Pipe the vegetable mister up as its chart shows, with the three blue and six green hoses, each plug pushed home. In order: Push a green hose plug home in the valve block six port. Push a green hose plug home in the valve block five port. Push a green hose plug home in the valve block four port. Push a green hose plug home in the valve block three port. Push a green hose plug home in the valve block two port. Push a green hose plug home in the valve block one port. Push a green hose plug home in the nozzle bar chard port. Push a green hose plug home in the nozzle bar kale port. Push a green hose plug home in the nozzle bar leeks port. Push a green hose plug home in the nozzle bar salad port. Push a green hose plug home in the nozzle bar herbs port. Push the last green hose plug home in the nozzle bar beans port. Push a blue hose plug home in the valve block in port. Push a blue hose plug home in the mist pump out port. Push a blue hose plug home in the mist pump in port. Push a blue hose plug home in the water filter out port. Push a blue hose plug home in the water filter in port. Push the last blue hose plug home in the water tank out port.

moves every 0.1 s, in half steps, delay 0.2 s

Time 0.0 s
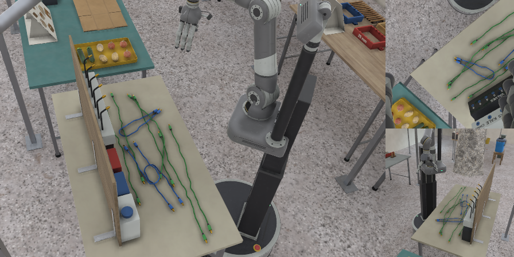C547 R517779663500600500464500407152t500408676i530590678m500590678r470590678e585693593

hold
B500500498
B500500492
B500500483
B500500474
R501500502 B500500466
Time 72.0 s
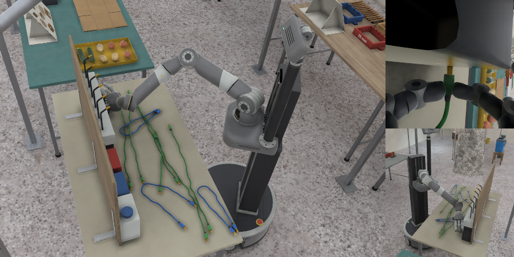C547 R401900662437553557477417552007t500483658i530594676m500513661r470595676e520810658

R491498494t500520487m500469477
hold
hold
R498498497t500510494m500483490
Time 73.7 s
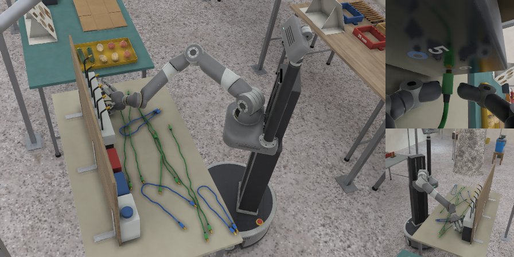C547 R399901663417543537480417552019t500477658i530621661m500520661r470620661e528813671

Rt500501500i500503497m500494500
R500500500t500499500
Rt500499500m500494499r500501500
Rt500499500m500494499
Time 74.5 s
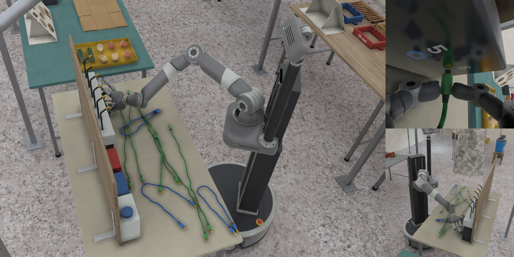C547 R399901663417542536480417552012t500477658i530621660m500512661r470625657e529813672

Rt500519488i500494505m500473479r500491507
Rt500520489i500495504m500471480r500492506
Rt500519490i500496503r500492506
Rr500492505
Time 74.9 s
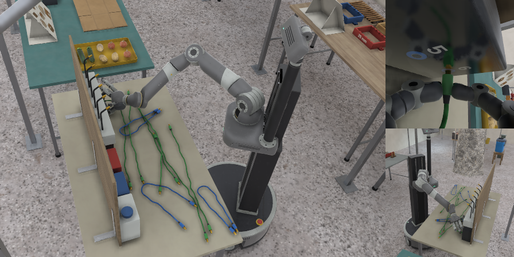C547 R399901663417542536480417552008t500480657i530614666m500511659r470617663e529814672

Ri500497502m500470479r500492505
R499500498r500492505
R496500498r500492505
R492498496i500499501r500492504
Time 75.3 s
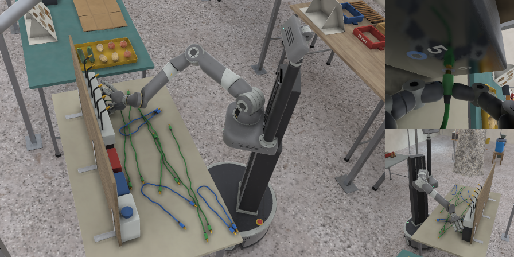C547 R399901663417542536480417552007t500481657i530610669m500512660r470608670e529814672

R490498493
R487498493
R484498492r500496502
R483498491
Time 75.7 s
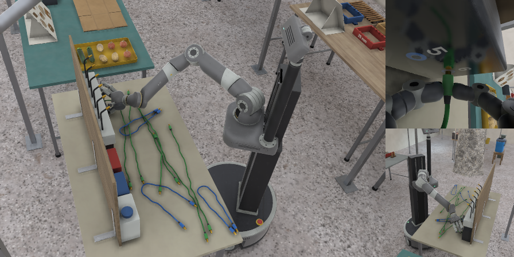C547 R398901663417542536480417552007t500481656i530608670m500512660r470598675e528814671

R479498489500500500500
R477498487
R480498487
hold
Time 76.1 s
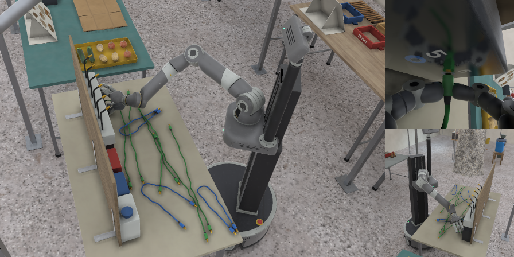C547 R397901662417543536480417552007t500481656i530606672m500512659r470595676e527814670

hold
R495498494
R505498496
R504498499
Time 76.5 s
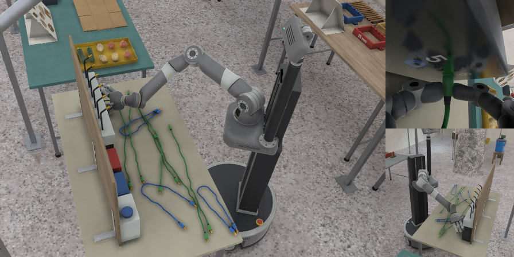C547 R397901662417543536480417552007t500481656i530606672m500512659r470594677e527814670

R503498498
hold
R502498499
Rt500514492m500476484
Rt500505498i500501500m500491496
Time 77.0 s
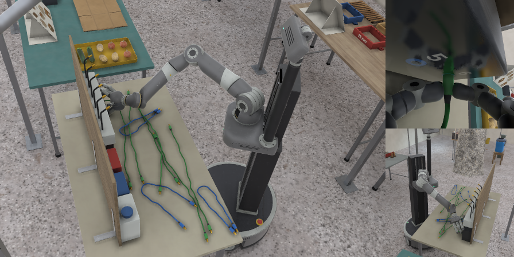C547 R397901662417542536480417552007t500481657i530606672m500512660r470594677e527813670

Rt500499500m500500501
Rt500498500m500501500
R499500498t500497499i500500501m500502499
Rt500496499i500498502m500503499
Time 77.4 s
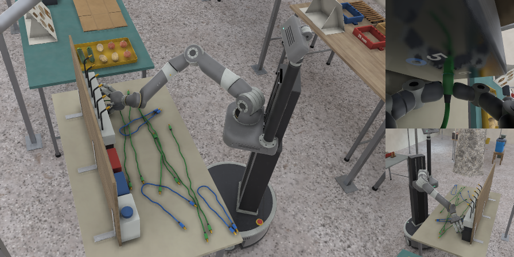C547 R397901662417543536480417552010t500480657i530606672m500513661r470594677e528813670

Rt500491501i500508494m500511499r500515492
Rt500494501i500512491m500511499r500522487
Rt500499501i500510493m500507500r500522486
Ri500511491m500502500r500515489
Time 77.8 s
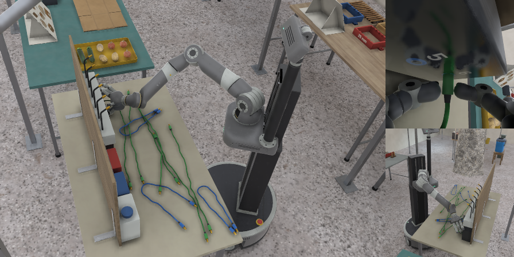C547 R397901662417543536480417552019t500475657i530606672m500518661r470597675e528813670

Ri500509493m500499500r500510492
Ri500505495r500506495
Ri500505496r500504497
Ri500505496
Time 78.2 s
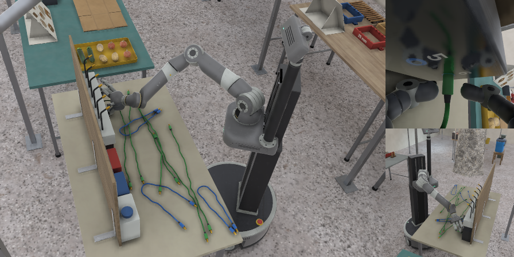C547 R397901662417543536480417552027t500474658i530619662m500524660r470621660e528813670

Ri500503497
R507498500i500503497
R517494499499500498500i500502498
R533484497496500498500e521480517
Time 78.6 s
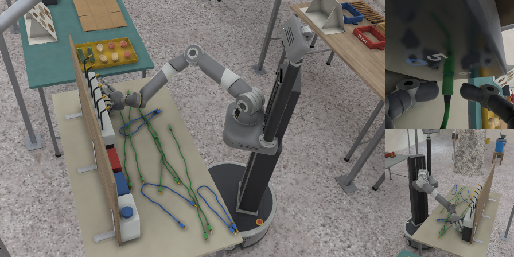C547 R397901662417543536480417552026t500474658i530623659m500524660r470625657e528813670

R546476490492500496500e533466523
R552470486488504494500
R547464486485510494500
R535472496485520494500
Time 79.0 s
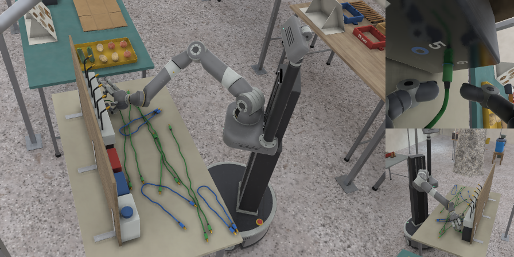C547 R404898661418545535479419555026t500474658i530624657m500524660r470625657e532809674

R520482507486528491500
R513490513487534490500e485480474
R512490516487536493500
R513490517488536494500
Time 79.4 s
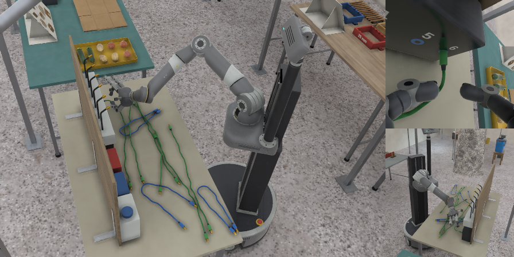C547 R412892660425553540484427566026t500474658i530624657m500524660r470625657e535799672

R512488519488536494500
R511490517488536494500
R511494517486536495500e481502479
R512498519486536495500e482508483
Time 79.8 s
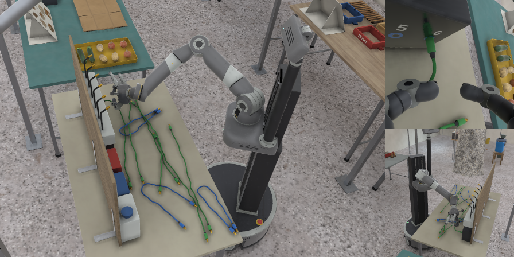C547 R416890664440560552500434576026t500474658i530624657m500524660r470625657e532796667

R512500519486536495500e483506481
R512500519486536498500e484506482
R511500517486536498500e485508484
R512500519486536498500e485512487
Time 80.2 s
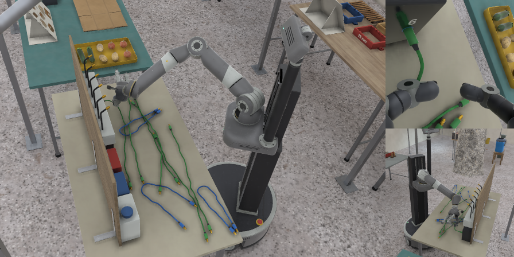C547 R419889669457568559519443580026t500474658i530624657m500524660r470625657e529797663

R512500519487534500500
R513498517486534501500
R513498517486534501500
R512500519487534503500
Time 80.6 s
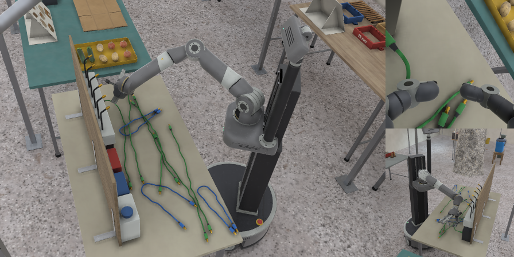C547 R422890673473575561540451578026t500474658i530624657m500524660r470625657e526798661

R512502519487534503500
R512500519487534503500
R513500520486534505500
R512502519488532507500
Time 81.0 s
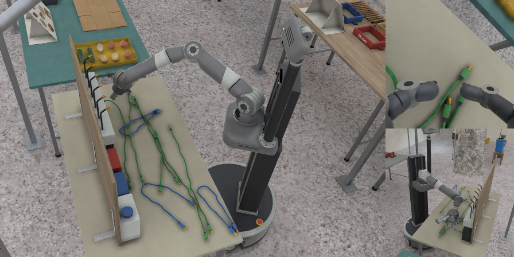C547 R425890677487581557561461569026t500474658i530624657m500524660r470625657e524800659

R512506519488532507500
R512514519488534507500e496520508
R513520520488534507500
R513526520487534510500
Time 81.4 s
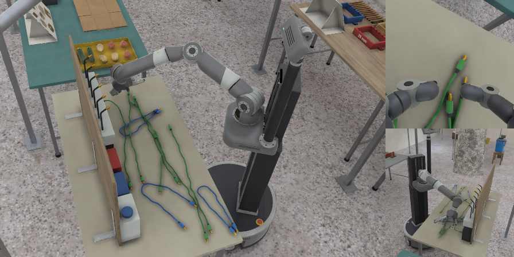C547 R428891681497586551578471555026t500474658i530624657m500524660r470625657e523802659

R515524519490534510500
R513524517490532510500
R511522517490530510500
R509518516493522508500
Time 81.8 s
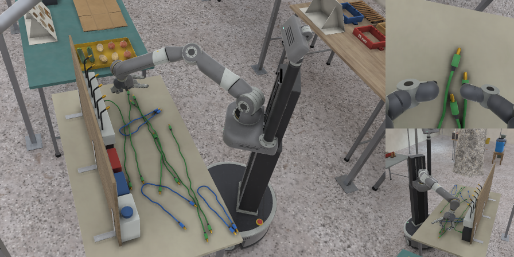C547 R431896685503590543592481534026t500474658i530624657m500524660r470625657e523805661

R507510510496514505500
hold
R500500500
R500500500500500500500
